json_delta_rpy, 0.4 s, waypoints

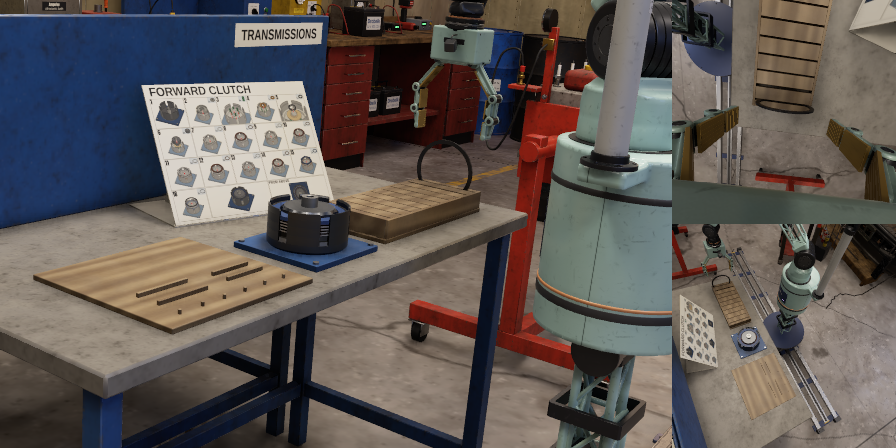R 537 -295 168, 0 1 -100, 100 0 0, 163. Camera -522 1673 535, 55 -79 -27, -81 -59 8

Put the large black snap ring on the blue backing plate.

{"arm": {"position": {"x": 1.1, "y": 1.9, "z": -102.3}, "rotation": {"roll": -0.6, "pitch": 0.3, "yaw": 0.0}}}
